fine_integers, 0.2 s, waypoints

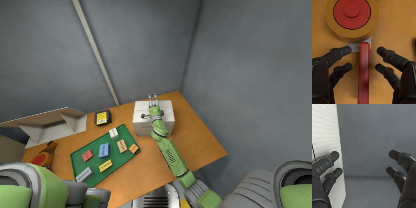R 609 25 286, 98 18 -5, 5 1 100, 90, tips 18 -53 146, 18 53 146, -18 53 147, -18 -53 147. L 221 700 53, 45 26 -86, 51 -86 1, 46, tips 19 31 147, 18 -31 147, -18 -31 146, -18 31 147. Base. Head 0 48. Camera 108 1 810, 67 0 -74, 0 -100 0
60863,2466,28629,11518,13855,13059,8974,1845,-5263,14648,1842,5311,14632,-1842,5265,14681,-1842,-5276,14700,22062,69984,5272,-28016,-7669,-7789,4558,1858,3071,14675,1842,-3087,14671,-1842,-3121,14649,-1842,3139,14660,0,0,0,-23,8370

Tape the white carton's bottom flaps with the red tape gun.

60839,2450,27728,11575,13802,13081,9290,1845,-5552,14565,1842,5287,14594,-1842,5262,14632,-1842,-6420,14464,22976,70479,3480,-27978,-7663,-7775,4558,1859,3080,14673,1842,-3118,14664,-1842,-3161,14634,-1842,3131,14670,11,-19,5,-32,8363
